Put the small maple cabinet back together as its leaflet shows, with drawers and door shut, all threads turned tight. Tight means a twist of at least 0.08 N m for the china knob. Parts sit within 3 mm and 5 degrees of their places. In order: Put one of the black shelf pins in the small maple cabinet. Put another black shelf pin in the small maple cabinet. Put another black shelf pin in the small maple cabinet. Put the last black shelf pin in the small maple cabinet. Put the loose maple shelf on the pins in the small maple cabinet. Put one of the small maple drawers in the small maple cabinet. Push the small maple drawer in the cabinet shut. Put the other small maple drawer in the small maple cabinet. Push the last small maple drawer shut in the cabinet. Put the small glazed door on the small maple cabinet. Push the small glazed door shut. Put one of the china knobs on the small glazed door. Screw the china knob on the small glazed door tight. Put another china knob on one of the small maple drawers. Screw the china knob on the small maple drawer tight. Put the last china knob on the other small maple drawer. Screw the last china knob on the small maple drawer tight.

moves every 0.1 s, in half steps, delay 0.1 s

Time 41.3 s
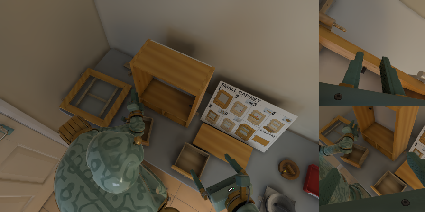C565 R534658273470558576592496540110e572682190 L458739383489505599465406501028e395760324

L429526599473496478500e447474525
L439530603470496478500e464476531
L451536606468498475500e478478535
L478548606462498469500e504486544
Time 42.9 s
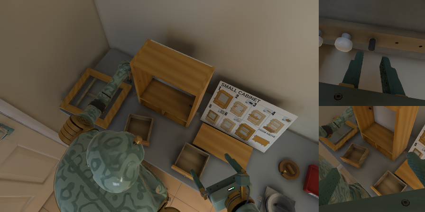C565 R534658273470558576592496540110e572682190 L466781449536578552418499557028e408744359

hold
L505518506
L509536513
L510536512
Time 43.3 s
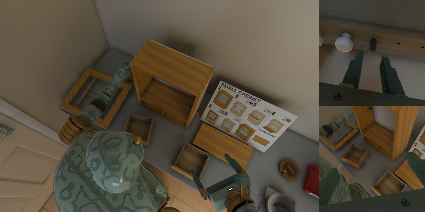C565 R534658273470558576592496540110e572682190 L467783449536578552418500557028e409744359

L508524509
L504514505499500498500
hold
hold
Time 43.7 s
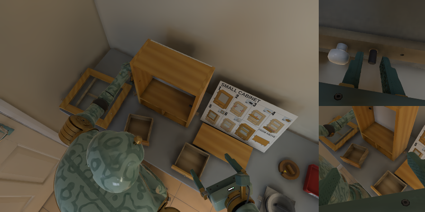C565 R534658273470558576592496540110e572682190 L469789451537578551418500558028e413743361

hold
hold
L500500500500500500472
hold
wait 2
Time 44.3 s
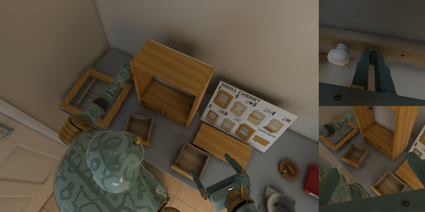C565 R534658273470558576592496540110e572682190 L469789451537578551418501558011e413743361

hold
hold
L499494498
L499488498
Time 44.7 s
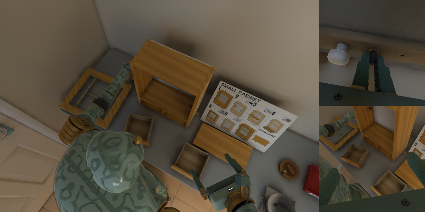C565 R534658273470558576592496540110e572682190 L469789451537578551418501558010e413743361

L500480500
L500472500
L492462494505500503500
L483452483512502508500
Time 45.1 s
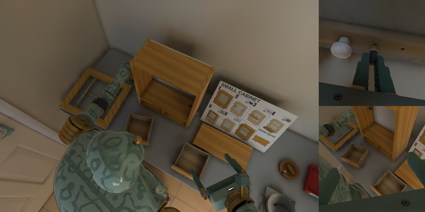C565 R534658273470558576592496540110e572682190 L469785451537578551418501558010e412743361

L469444464520502514500
L451438444532502522500
L441434432539504527500
L437432428542504530500
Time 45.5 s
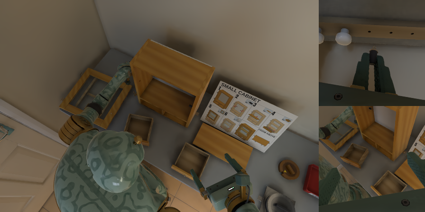C565 R534658273470558576592496540110e572682190 L462773444529572563420483557010e401747354

L437430425543504531500
L437430425543502531500
L449434417543500534500
L470442407541494536500
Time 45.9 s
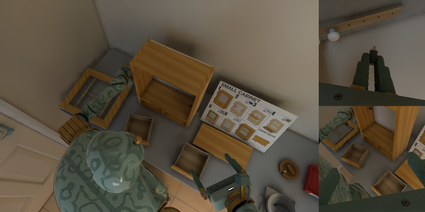C565 R534658273470558576592496540110e572682190 L448757428517554583429449548010e384750341

L493450400540486537500
L514460398538478538500
L526466393536474538500
L532464390534476536500
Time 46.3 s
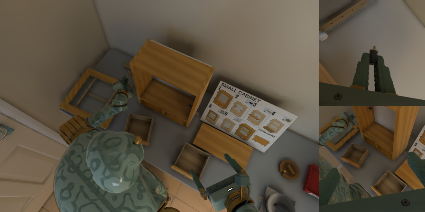C565 R534658273470558576592496540110e572682190 L445746406497529596444420523010e385756326

L537462393536476538500e565524462
L545462402534474539500e574518475
L562464441527478535500
L579470500518484527500
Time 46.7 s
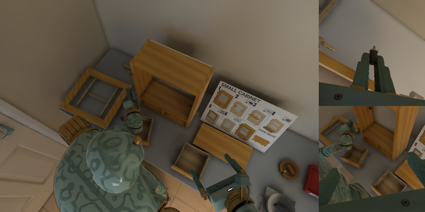C565 R534658273470558576592496540110e572682190 L453738383474501596467406492010e400762317

L582480537509488519500
L572486546502492511500
L557488541501494510500
L544490533501498507500
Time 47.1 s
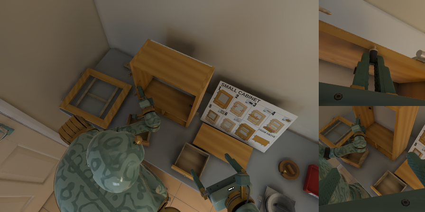C565 R534658273470558576592496540110e572682190 L469733387464488593484403481011e421761323

L531494523
L514498509498500501500
hold
hold
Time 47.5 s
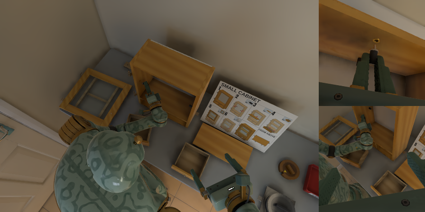C565 R534658273470558576592496540110e572682190 L476732392463487592487403481010e428759326

hold
L494498505
L489496509502500499500
L487496509
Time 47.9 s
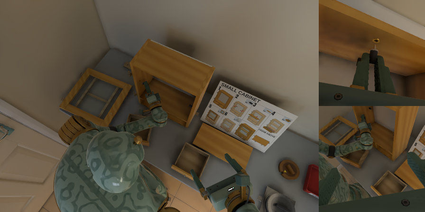C565 R534658273470558576592496540110e572682190 L475732392463487592487403481010e428759327

L487498506
L487500506e486500512
L485500507
L478500511
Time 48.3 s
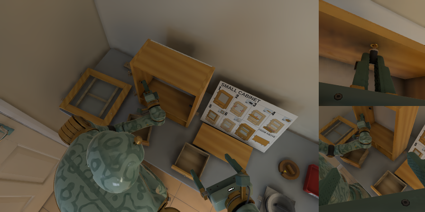C565 R534658273470558576592496540110e572682190 L473731394464486592487403481010e425760328

L472500516
L467500520
L462500523
hold
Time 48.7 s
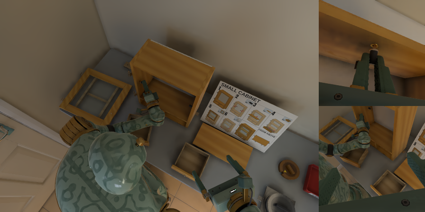C565 R535659272470558576592496539110e572682189 L473731394466486593486403481010e423760329

hold
L475500517
L484500512
L485500510
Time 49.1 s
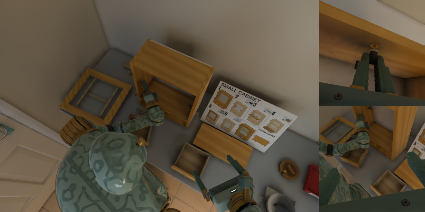C565 R535659272470558576592496540110e572682190 L473731394466486593487403481010e423760329

hold
hold
L493500504500498500500
L502502499500502500500
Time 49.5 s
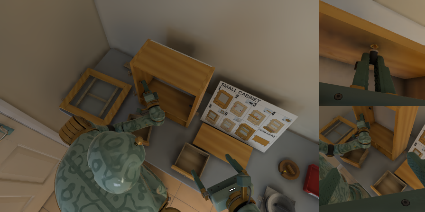C565 R535659273470558576592496540110e572682190 L473731394465486593487403481010e424760329

L507502496498514504500
L509502492498528510500
L508500491496532511500
L505500493498528510500
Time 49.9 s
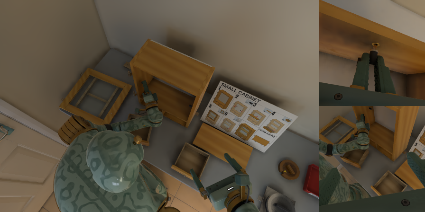C565 R534658273470558576592496540110e572682190 L474732393475486596488402483010e419760330

L503500497500516506500
L502500499
hold
hold
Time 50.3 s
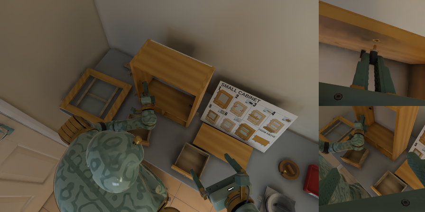C565 R534658273470558576592496540110e572682190 L475732392489486598490402485010e412759332

L496498501500504500500
L493498504500506500500
L490498506500504500500
L488498508
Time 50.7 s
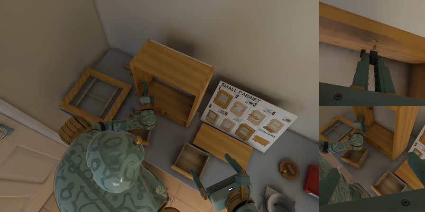C565 R534658273470558576592496540110e572682190 L475732392491486599490402485010e410759333

L490500506e488496510
L490500504
L493498504
hold
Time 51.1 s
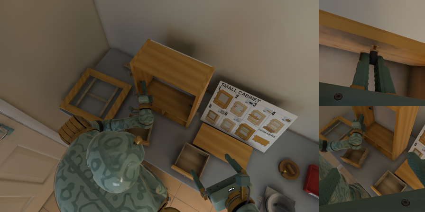C565 R534658273470558576592496540110e572682190 L473732393492486599490402485010e407758335

L494500502
hold
L497500497
L491502502
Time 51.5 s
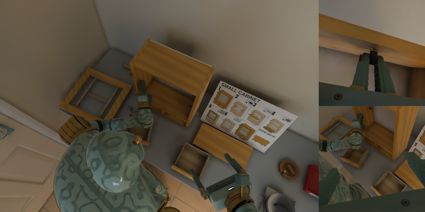C565 R534658273470558576592496540110e572682190 L472731394492486599490402485010e407758335

L484502506
L479502510
L474502512
L475502514
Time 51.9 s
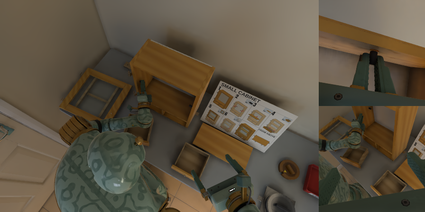C565 R535659272470558576592496540110e572682190 L472731394493486599490402485010e405758336

L478502511500496500500
L487502506
L497502500
L497502500
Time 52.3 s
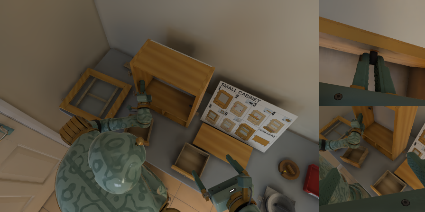C565 R535659272470558576592496540110e572682190 L472731395494485599490402485010e405758336

hold
L494504500
hold
L497500500500500500500 B500500500
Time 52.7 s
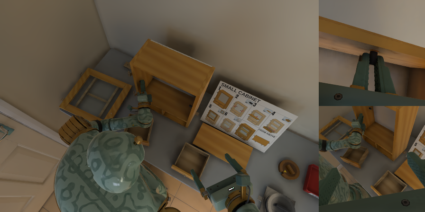C565 R534658273470558576592496540110e572682190 L472731395492485599490402485010e406758335

hold
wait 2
L499500498
hold
hold
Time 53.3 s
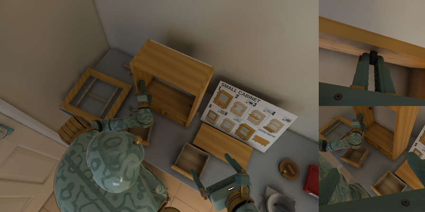C565 R534658273470558576592496540110e572682190 L472731395492486599490402485010e406758335

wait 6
L500500500500500500526
hold
hold
hold
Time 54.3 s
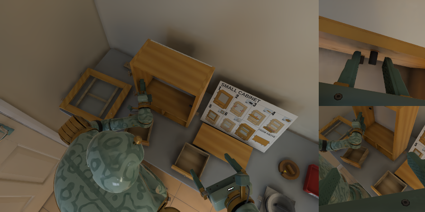C565 R534658273470558576592496540110e572682190 L472732395492486599490402485036e407758335

L499500487
L501506462500502500500
L508504448500508500500
L520494450500518500500
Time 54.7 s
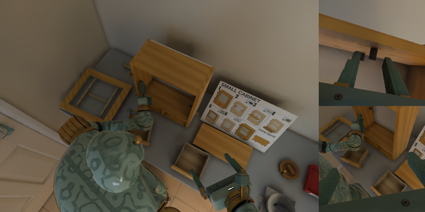C565 R534658273470558576592496540110e572682190 L472732389493486599490402485036e406759333

L527486464500524500500
L524486479500524500500
L516490488500518500500
L509494495
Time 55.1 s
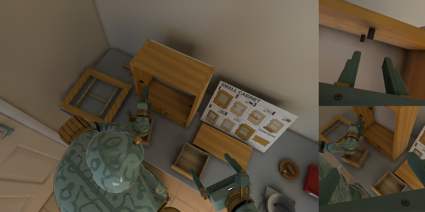C565 R534658273470558576592496540110e572682190 L477730383509486599487402487036e403759333

hold
L500500500
hold
hold
R500500503500500503500
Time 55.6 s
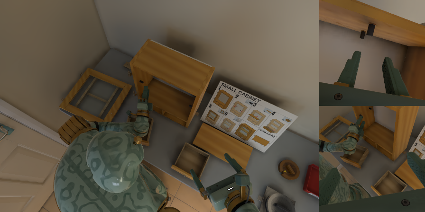C565 R534658273470558576592496540110e572682190 L478729382511486598487402487036e403758334

R502500511501498507500
R503500521503496513500
R505502530506496519500
R507504539507496523500
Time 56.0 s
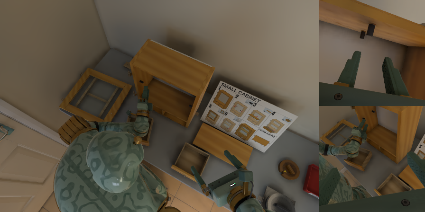C565 R534659276464555576591502542110e572683191 L478729382511486598487402487036e403758334

R512506545508496530500
R518508554509498537500e504530510
R524512558510500542500e501532507
R533518559509504547500
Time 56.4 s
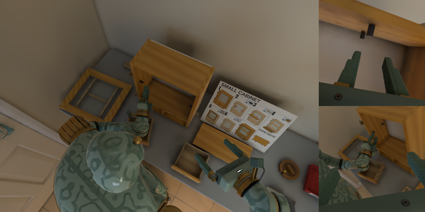C565 R537660287450539577587522545110e574689194 L478729382511486598487402487036e403758334

R544526563509510553500
R555536563509516556500e491554502
R565548563509522559500e486554496
R577564558506528559500e481556490
